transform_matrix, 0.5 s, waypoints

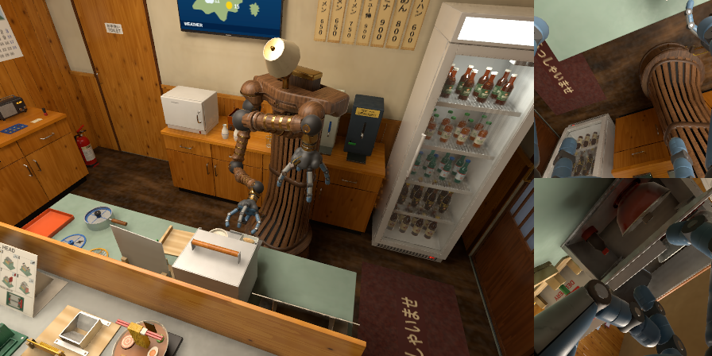R 628 243 144, 86 42 -29, 26 13 96, 0, tips 0 34 122, 75 0 179, 0 32 179, -75 0 179. L 485 521 542, -1 0 -100, 77 -64 0, 195, tips 0 110 179, 110 0 179, 0 -110 179, -110 0 179. Base. Camera 1345 1093 1319, -59 -54 -60, -70 72 3
right matrix: -0.434 0.263 0.862 0.628 0.901 0.127 0.415 0.243 0.000 0.956 -0.292 0.144; gripper: 0.000; thumb: 0.000 0.034 0.122; index: 0.075 0.000 0.179; middle: 0.000 0.032 0.179; ring: -0.075 0.000 0.179
left matrix: 0.640 0.768 -0.007 0.485 0.768 -0.640 -0.004 0.521 -0.007 -0.002 -1.000 0.542; gripper: 0.195; thumb: 0.000 0.110 0.179; index: 0.110 0.000 0.179; middle: 0.000 -0.110 0.179; ring: -0.110 0.000 0.179
base: 0.000 0.000 0.000

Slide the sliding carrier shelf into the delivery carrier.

right matrix: -0.448 0.233 0.863 0.623 0.894 0.116 0.433 0.252 0.001 0.965 -0.260 0.136; thumb: 0.000 0.034 0.123; middle: 0.000 0.033 0.179; ring: -0.074 0.000 0.179
left matrix: 0.640 0.768 -0.006 0.485 0.768 -0.640 -0.003 0.521 -0.007 -0.003 -1.000 0.542
base: 0.000 0.001 0.000
